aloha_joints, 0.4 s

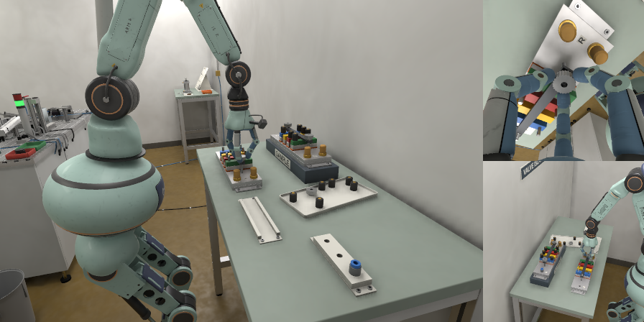R joints 8 12 133 2 26 166, 323 -49 85, 0 0 -100, -100 -7 0, 27, tips 0 -21 147, 19 11 147, -19 11 147. Torso joints 267. Base. Camera 125 -886 390, 22 91 -35, 97 -25 -4
[0.140, 0.217, 2.321, 0.040, 0.462, 2.902, 0.19, 0.000, -0.021, 0.147, 0.019, 0.011, 0.147, -0.019, 0.011, 0.147, 0.267, 0.000, 0.000, 0.000]

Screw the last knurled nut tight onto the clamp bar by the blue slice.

[0.169, 0.168, 2.271, 0.041, 0.561, 2.617, 0.28, 0.000, -0.028, 0.147, 0.024, 0.015, 0.147, -0.024, 0.014, 0.147, 0.267, 0.000, 0.000, 0.000]
